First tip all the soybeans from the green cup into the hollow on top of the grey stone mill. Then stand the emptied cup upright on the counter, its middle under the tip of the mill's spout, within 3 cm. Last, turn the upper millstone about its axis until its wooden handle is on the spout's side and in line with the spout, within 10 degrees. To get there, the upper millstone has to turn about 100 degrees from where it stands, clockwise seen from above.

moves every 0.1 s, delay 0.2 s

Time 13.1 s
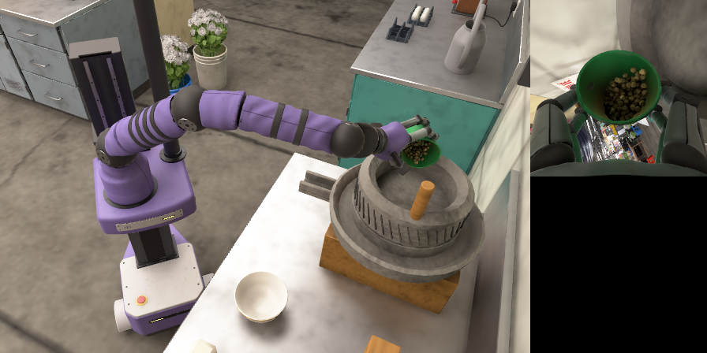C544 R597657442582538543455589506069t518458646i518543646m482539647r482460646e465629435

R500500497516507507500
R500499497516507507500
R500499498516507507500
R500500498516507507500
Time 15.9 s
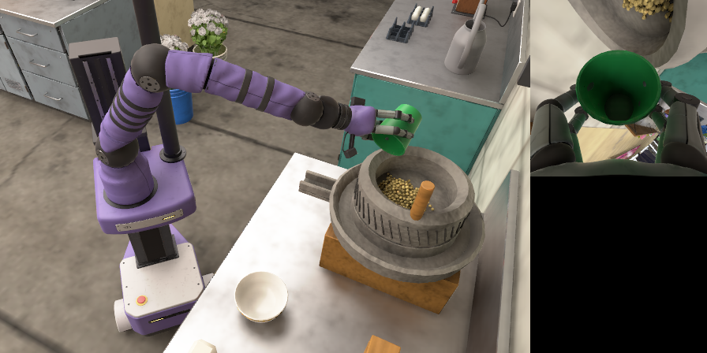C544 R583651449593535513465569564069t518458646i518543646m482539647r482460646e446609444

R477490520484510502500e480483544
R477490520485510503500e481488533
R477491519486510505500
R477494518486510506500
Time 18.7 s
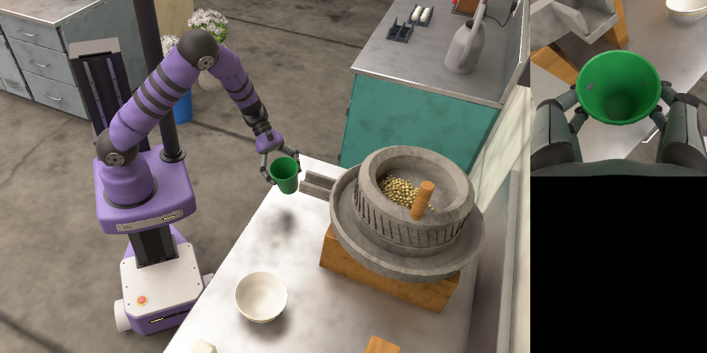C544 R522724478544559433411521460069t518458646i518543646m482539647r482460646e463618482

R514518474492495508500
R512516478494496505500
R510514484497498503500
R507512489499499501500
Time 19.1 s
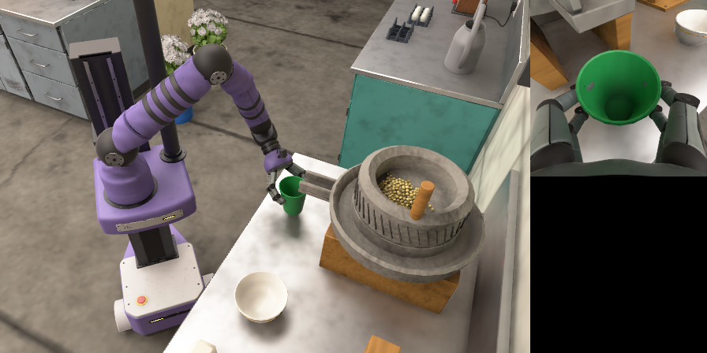C544 R527733466542555428413503452069t518458646i518543646m482539647r482460646e472627479

R504507492
R503504495
hold
hold
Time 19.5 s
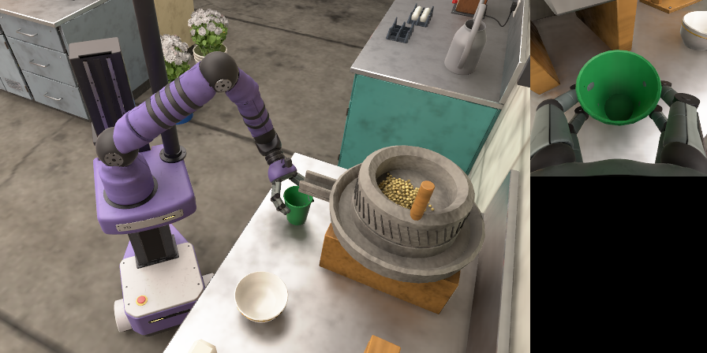C544 R530738461542555427413500450069t518458646i518543646m482539647r482460646e475631478

hold
R499500500
Rt500509500i500486499m500486498r500514499
Rt500503500i500495500m500495500r500505500
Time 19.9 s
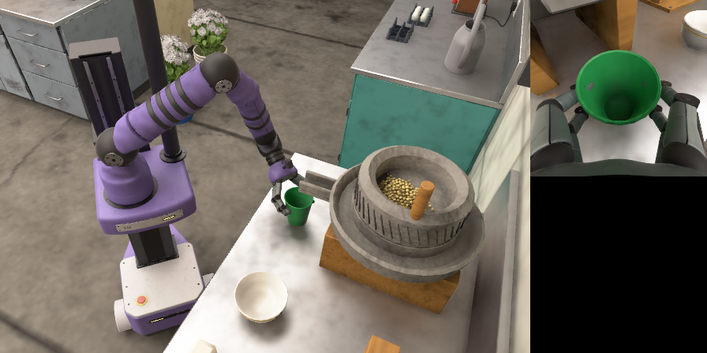C544 R530738461542555427413500450069t518458646i518543646m482539647r482460646e475631477

Rt500499500i500501500m500501500r500499500
Rt500499500i500501500m500501500r500499500
Rt500498500i500501500m500501500r500498500
Rt500498500i500501500m500502500r500498500
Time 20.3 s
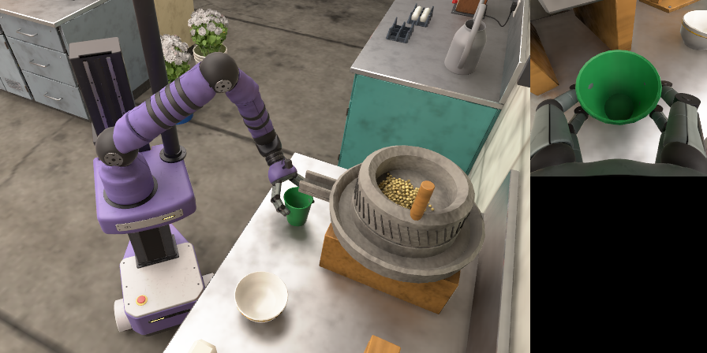C544 R530738461541555427413500451072t519456646i518545647m482540647r482458646e475631477

Rt500495500i500505500m500507500r500494500
Rt500491500i500509500m500513500r500489500
Rm500510500r500491500
Rt500497500i500503500m500505500r500495500
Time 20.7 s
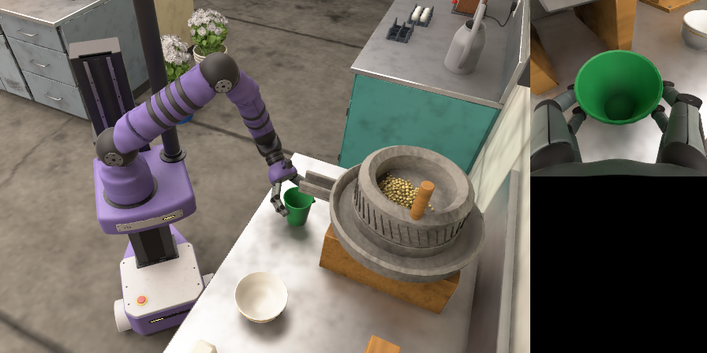C544 R530738461542555427413500450080t519452646i518548647m482545647r482454647e475631477

Rr500499500
hold
R500500501m500501500r500499500
R498499505
R495498509t500498500i500502500m500502500r500498500
R491493516
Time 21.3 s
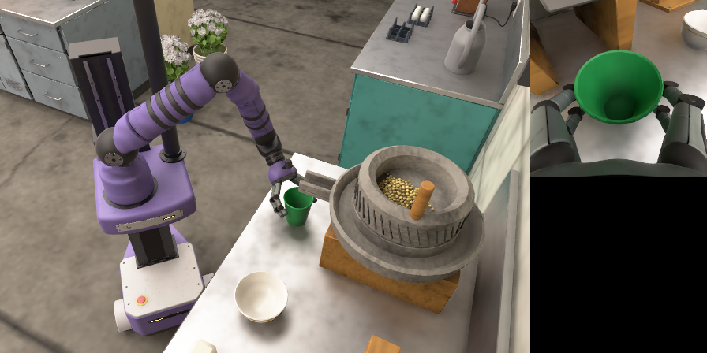C544 R530738461542555427413500450090t519447646i518553647m482552647r482448647e475631477

R489487521502501501500
R491477519504501503500
R495468513506501504500t500502500i500499500r500501500
R500459505508500505500t500501500m500499500
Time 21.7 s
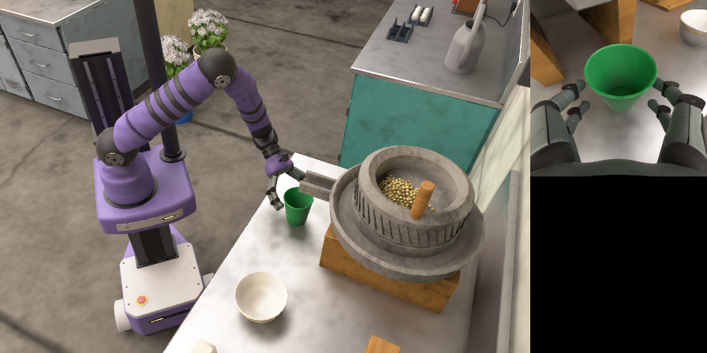C544 R527735468542556428413500450093t519446646i518554647m482554647r482446647e473629480

R505452499508499505500t500503500i500497500m500498500r500503500
R508450494506497504500t500503500i500496500m500497500r500504500
R510452491504494503500t500507500i500491500m500491500r500509500
R511453487502492501500t500503500i500497500m500497500r500503500
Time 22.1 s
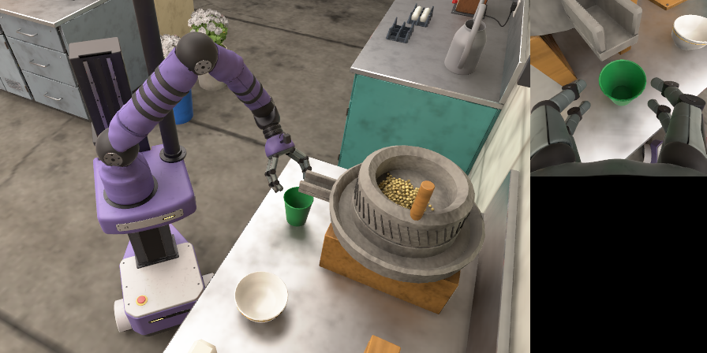C544 R527718471538566435413500450091t519447646i518553647m482553647r482447647e461616474

R512454483501490500500i500496500m500496500r500505500
R514455481499487499500t500498500i500499500m500499500r500499500
R515456477497486497500t500502500i500498500m500497500r500502500
R516457475496485496500t500499500m500499500
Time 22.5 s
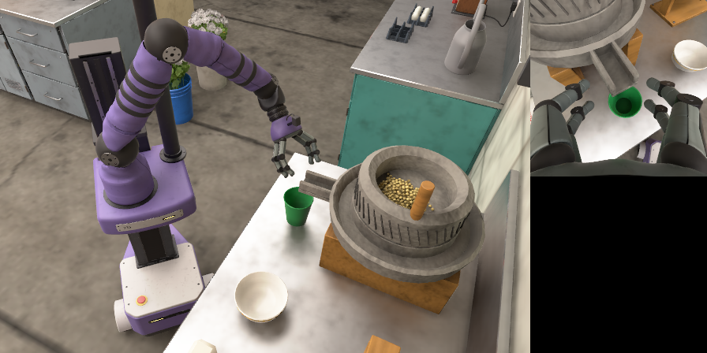C544 R532698466543569442420500440080t519452646i518548647m482548647r482453647e446605468

R516458474496484496500t500504500i500493500m500493500r500508500
R516460475497484496500t500502500i500498500m500498500r500502500
R514463477497486496500t500505500i500498500m500497500r500502500
R510472483498490497500t500502500i500497500m500497500r500503500
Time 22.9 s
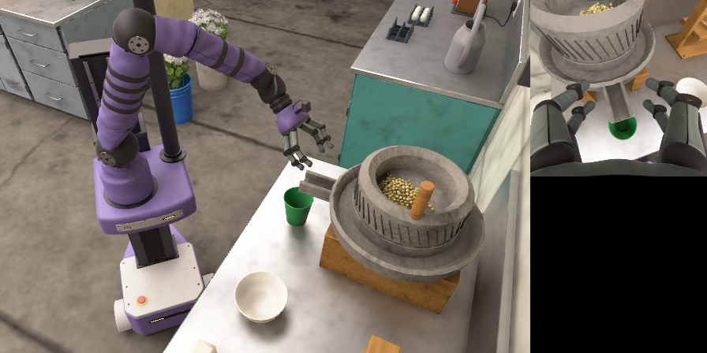C544 R539678455559564450435500424078t519452646i518545647m482545647r482455647e432599465

R506482490499494498500t500505500i500491499m500491499r500509499
R503491496t500501500i500498500m500499500r500501500
R501498498t500501500i500503500m500503500r500497500
R500500500
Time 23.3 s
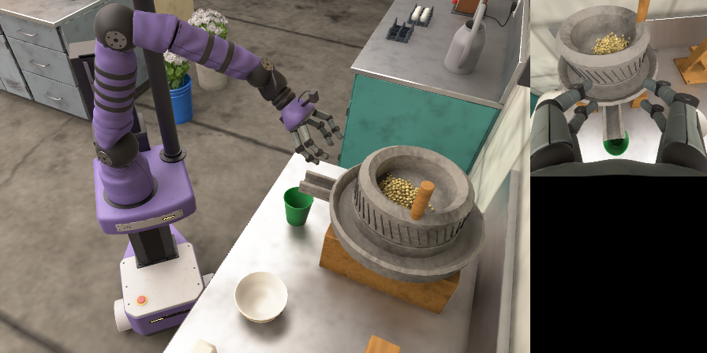C544 R544666448568560458448500414068t519456646i518540646m482540647r482460646e424597464

R500500501m500503500
hold
hold
R505497495500499500500i500499500
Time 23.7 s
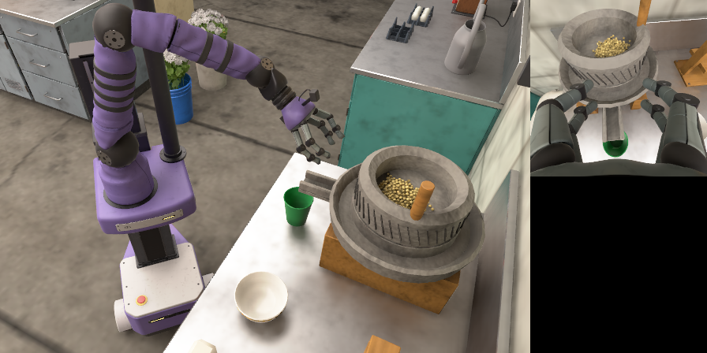C544 R544665447569560459449500414069t519457646i518543647m482543647r482458646e424597464

R511494489500498501500t500502500i500498500m500498500r500502500
R519489478501497501500t500504500i500494500m500494500r500506500
R526485470501496502500t500502500i500498500m500498500r500502500
R529483465501494502500t500504500i500495500m500495500r500505500
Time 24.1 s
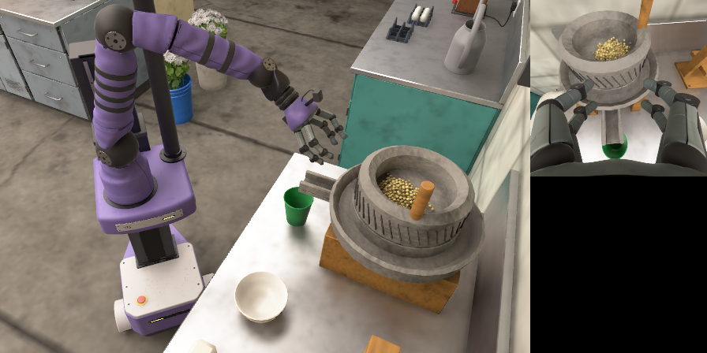C544 R546664445569560460450500413069t519458646i518542646m482543647r482458646e426597462

R530484464501492501500t500510499i500487498m500488498r500513498
R528485462501491501500t500501500i500498500m500498500r500502500
R526487462500489501500t500506499i500492499m500492499r500508499
R525488462500487500500t500498501i500504501m500504501r500495501
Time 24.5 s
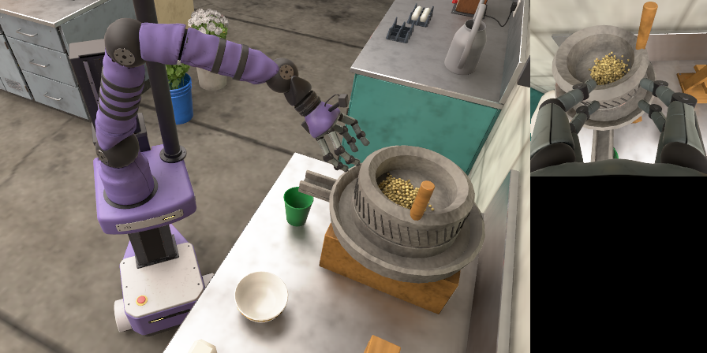C544 R559658431571563467458500409057t519463646i518536646m482536646r482464646e433601452

R522490463500486500500i500502501m500502501r500498501
R520493464500486499500t500498501
R519495466500485499500t500501500i500499500m500499500r500501500
R518497472499486499500t500505499i500493499m500492499r500507499
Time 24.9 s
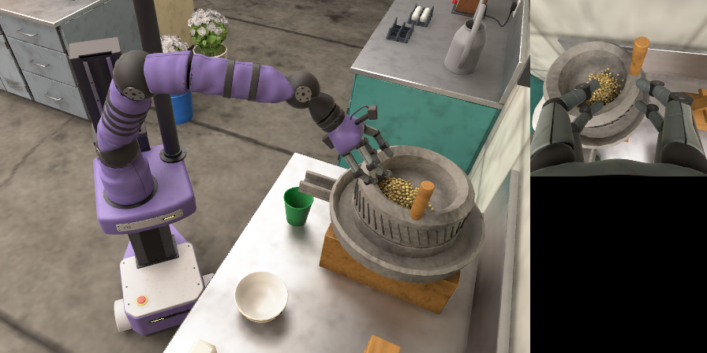C544 R569653414574564481475500403053t519465647i518534646m482534647r482466646e440610433

R518501476500489499500t500503500i500498500m500497500r500502500
R519504483500493499500t500504499i500495499m500495499r500505499
R520507490500496499500t500510498i500487497m500487497r500513497
R520508496t500504500i500497500m500498500r500503500
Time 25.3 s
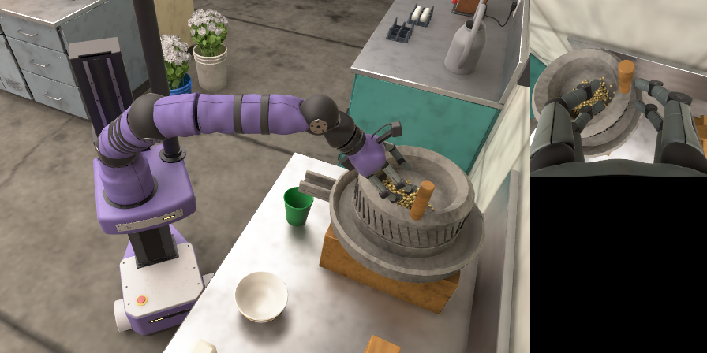C544 R578651402577564496495500400047t519468646i518531646m482530647r482469646e448625418

R519508499t500506500i500492499m500492499r500508499
R514506501t500499502i500504502m500504502r500496502
R509504501t500499501
R504501501m500504501r500496501
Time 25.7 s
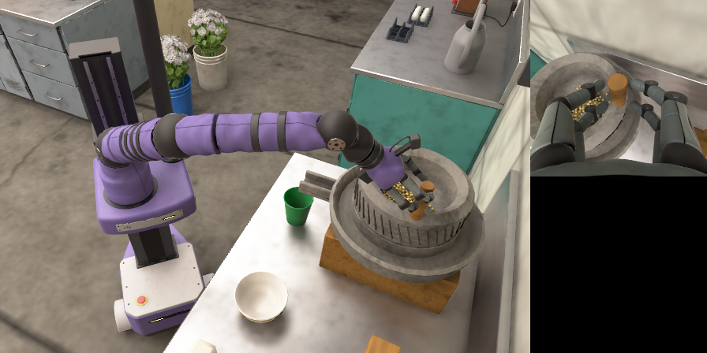C544 R586655399578563499498501400035t519474646i518524645m482524646r482476645e459635418

hold
hold
Rt500504500i500497500m500497500r500503500
Rt500506500i500495500m500495500r500505500
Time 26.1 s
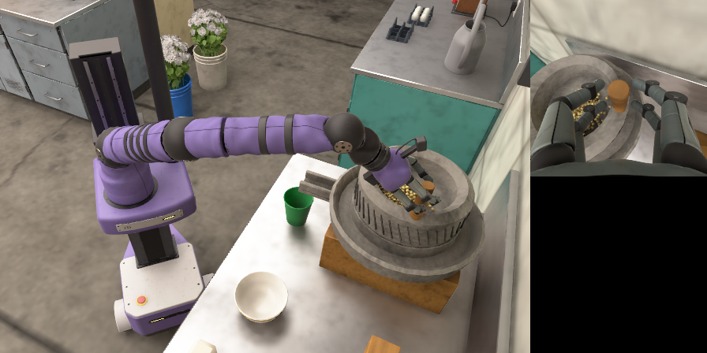C544 R589656399578563499498500400038t519473647i518527647m482527647r482473646e462637420

Ri500495500m500495500
Rt500506500i500495500m500495500r500505500
Rt500506500i500495500m500495500r500505500
Rt500506500i500495500m500495500r500505500
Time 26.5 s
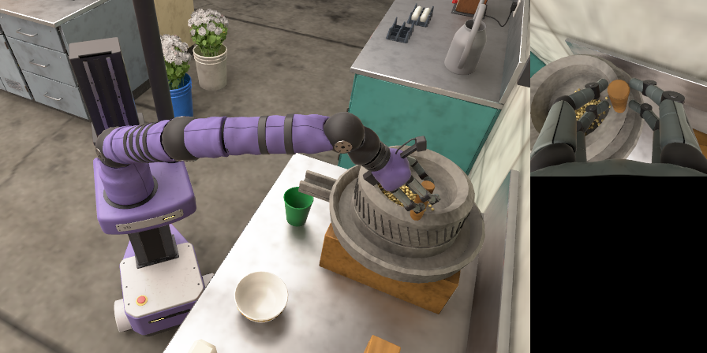C544 R589656399578563499498500400028t519479647i518523647m482523647r482477646e462637420

Rt500506500i500495500m500495500r500505500
Rt500506500i500495500m500500499r500501500
Rt500501500i500495500m500501500r500499500
R500500500t500503499i500498500m500497499r500502500
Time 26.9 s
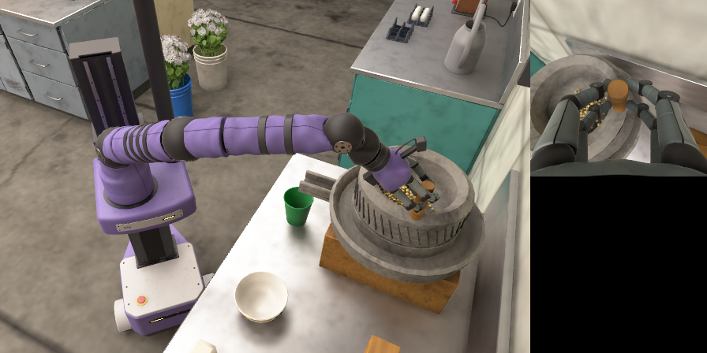C544 R588656399578563499498500400016t519485647i518517647m482519647r482482647e462637420

R500500501t500511495i500487495m500485495r500514495
Rt500520490i500476488m500473488r500526488
Rt500524487i500468482m500466483r500532483
Rt500517492i500477488m500475489r500521490
Rt499518492i500475487m500473488r500522490
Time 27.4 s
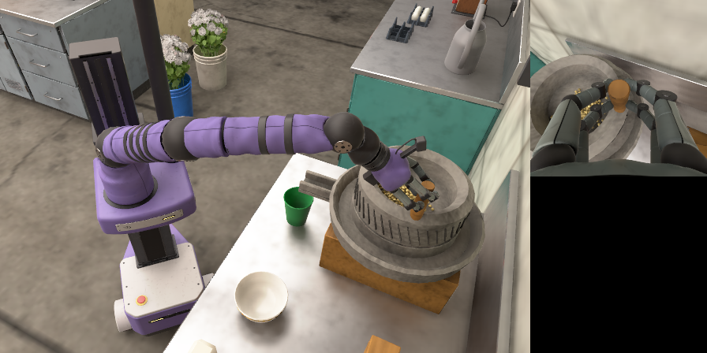C544 R589656399578563499498500400011t519487647i518514647m482518646r482485646e462637420

Rt499519490i500473485m500470486r500525488
Rt499522489i500470483m500467484r500528486
R498499500500500499500
R496498501500502499500
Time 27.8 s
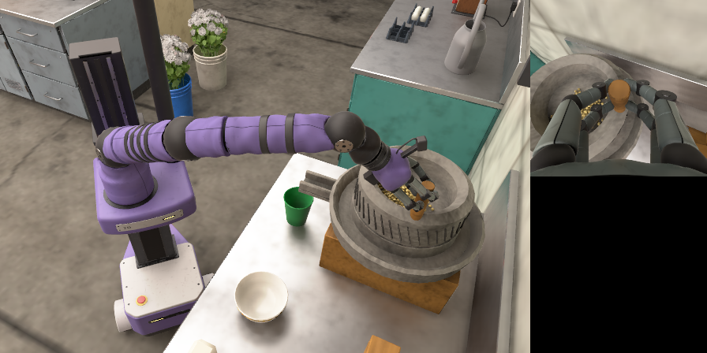C544 R589656399577564498498500400009t519488646i518514646m482517646r482485645e462637420

R491498503500504499500t499521489m500468484
R484498507501507499500
R477498511501510499500
R473498516500512499500
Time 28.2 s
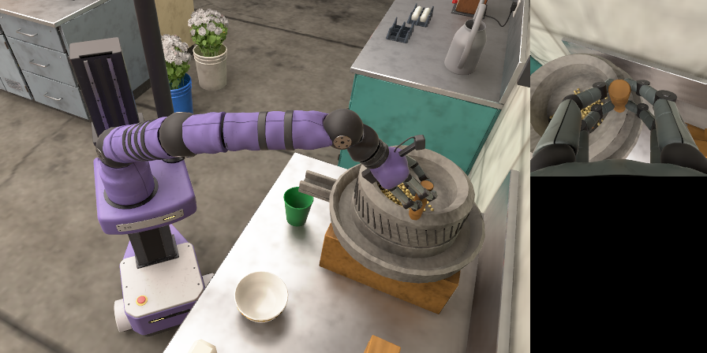C544 R587656400577564495494499400009t519489646i518514646m482517646r482486645e460635420

R471498522500513499500
R472498527501514499500i500469482
R475498529501514498500
R479499531500514498500
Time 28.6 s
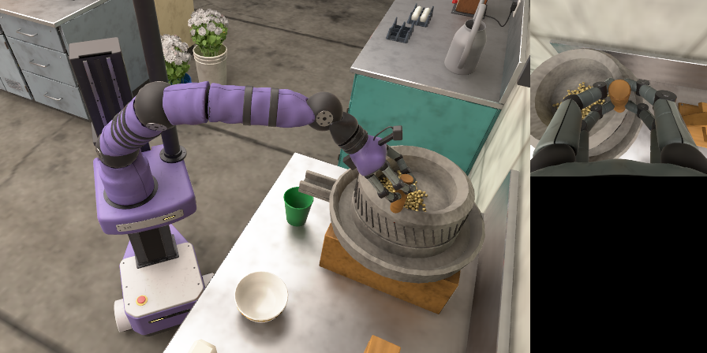C544 R577656406574564479474499403008t520489646i518513646m482516645r482485645e449620426

R483499533500513498500
R486498535500513498500
R490498537499513498500t498522488m501470486
R493498540499512498500
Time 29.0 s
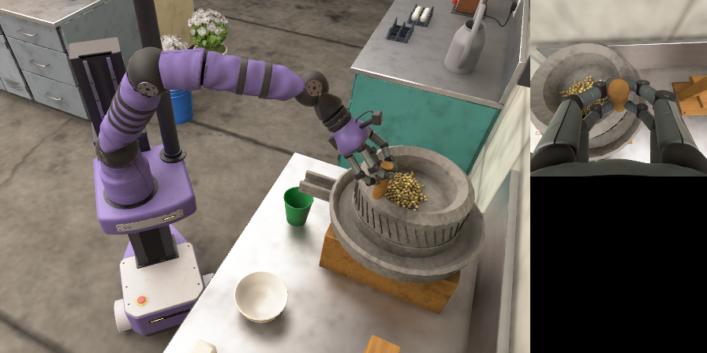C544 R570656416567564463452500412010t520488647i518514646m482516645r482485646e445610441

R497498542499512497500
R502498543499512497500
R506498544499511498500
R509498540499509498500t498523487i500468483m500470485r500529484
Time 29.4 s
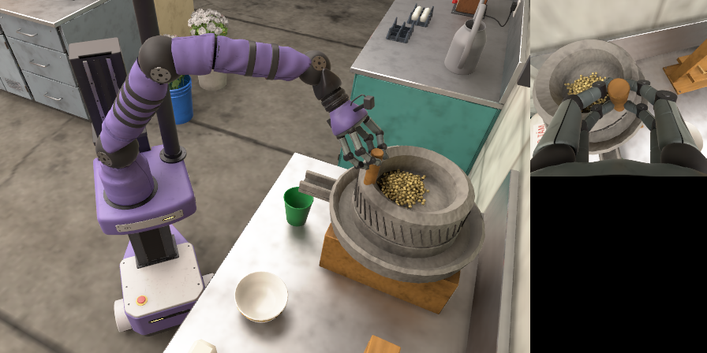C544 R567656427556564448432499426011t520488647i518515646m482516645r482485646e448608452

R512498534499507497500
R511498525498504497500
R509498518498502497500i500466482r500526486
R507498511
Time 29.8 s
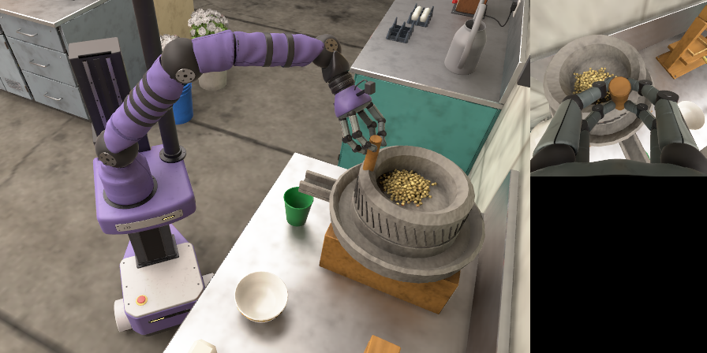C544 R569656440546565439421499439014t520488647i518517647m482516645r482487645e458614461

hold
hold
R505498506i500465481m500470486
R505498504t498522487i500467482r500527485
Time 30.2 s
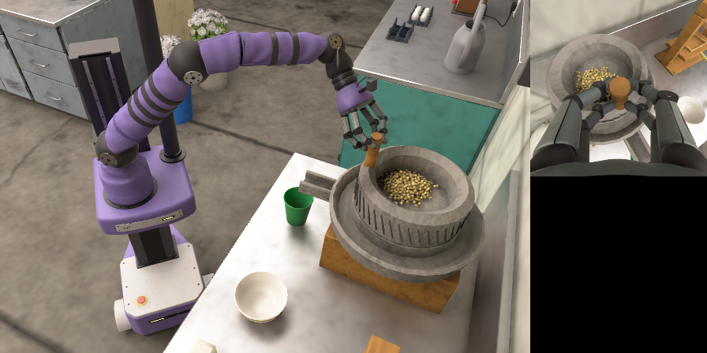C544 R570656441544565438418500442014t521488647i518517647m482516644r482487645e462616463

R504498506t498513492i500477489m500479492r500517491
R502498503t498496497i500496496m500499499r500498498
R501498497t499484499i500511499m500513502r500485501
R500498495t499483500i500513500m500516503r500482502
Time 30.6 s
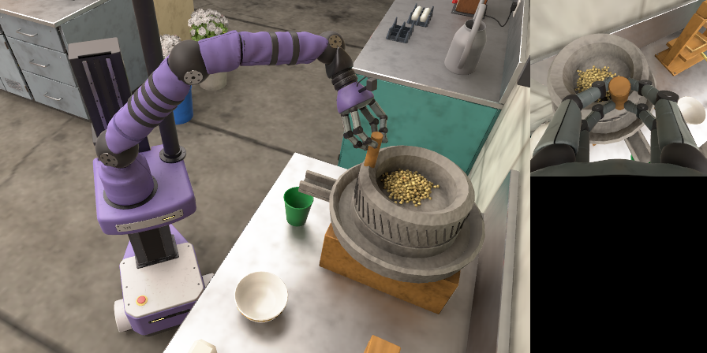C544 R570656442544565438419500442015t521487647i518517647m482515644r482487645e461616463

R499499496t499485501i500514501m500517503r500483502
R499499497t499495501i500507501m500507501r500492501
R500499498t499500500i500502500r500498500
R499499500t500498500i500503500m500502500r500497500
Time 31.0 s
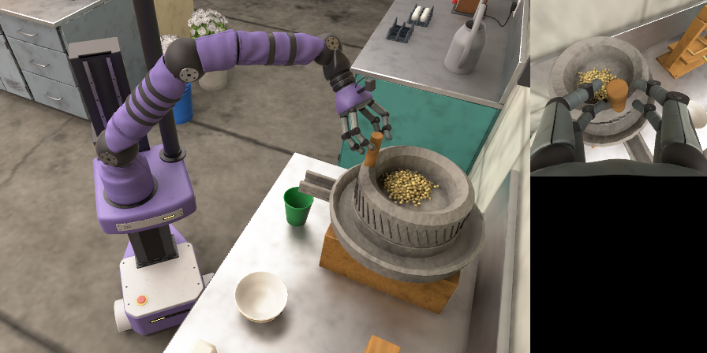C544 R570656441547563438420500440045t519469647i518530647m482530647r482470647e459615462

R496498503t500492500i500508500m500508500r500492500
R493495509t500498500i500502500m500502500r500498500
R488490519t500495500i500506500m500506500r500494500
R483486528t500498500i500502500m500502500r500498500
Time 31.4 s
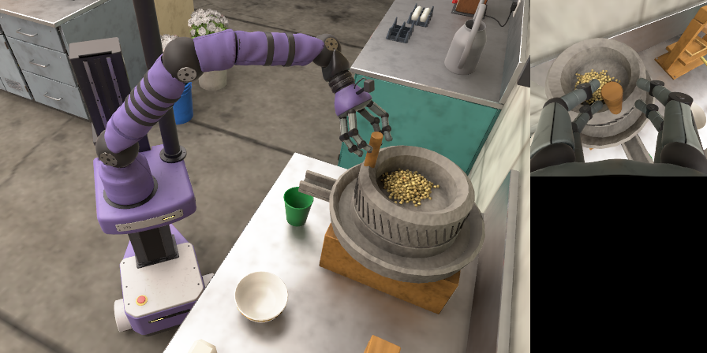C544 R568655440546563438420500440054t518465647i518535647m482535647r482465647e458614462

R478482533t500492500i500508500m500508500r500492500
R476480534t500488500i500512500m500512500r500488500
R474479534t500484500i500517500m500517500r500483500
R474480533t500482500i500518500m500518500r500482500
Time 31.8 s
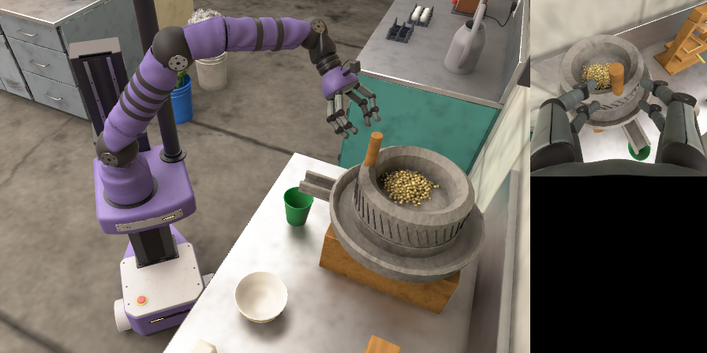C544 R561649452547563438420500440064t518460647i518540647m482540647r482460647e453610465

R481485524t500483500i500519500m500519500r500481500
R489491511t500485500i500518499m500518499r500482499
R495496504t500487500i500515499m500515499r500485499
hold
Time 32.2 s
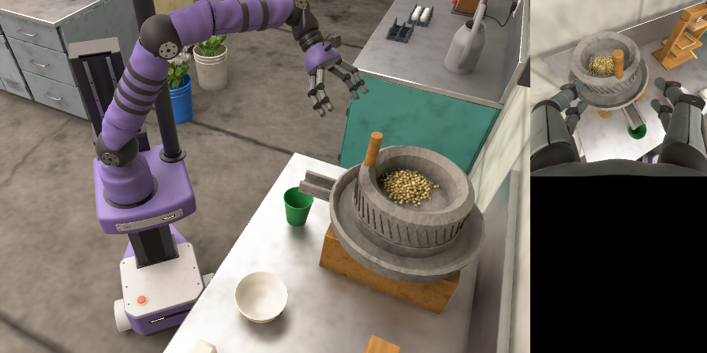C544 R552642465548563438421500439108t518438647i518562647m482562648r482438647e446605470

R500500499t500494500
hold
hold
R500500501
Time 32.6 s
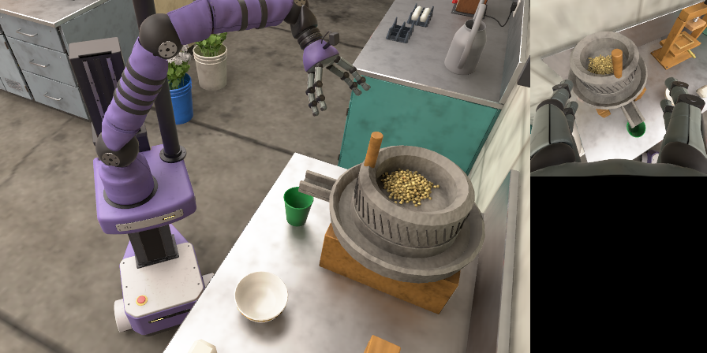C544 R551641465547563438420500440126t518426647i518574646m482574646r482426646e445605471

hold
hold
hold
R500499500
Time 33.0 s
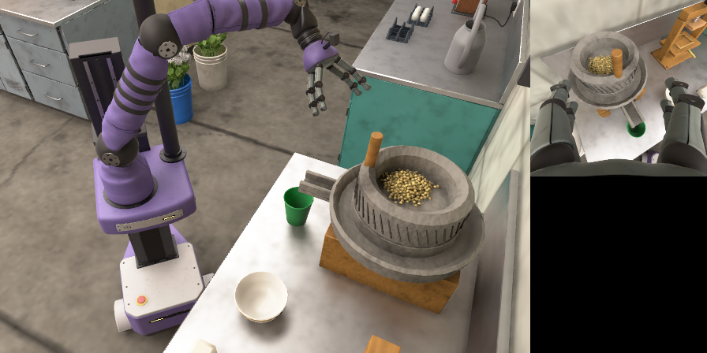C544 R551641465547563438420500440126t518425647i518574646m482574646r482426646e445605471

hold
hold
hold
hold
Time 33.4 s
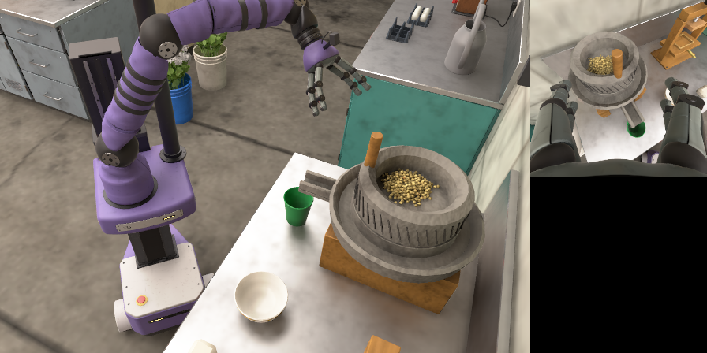C544 R551641465547563438420500440126t518425647i518574646m482574646r482426646e446605471

done
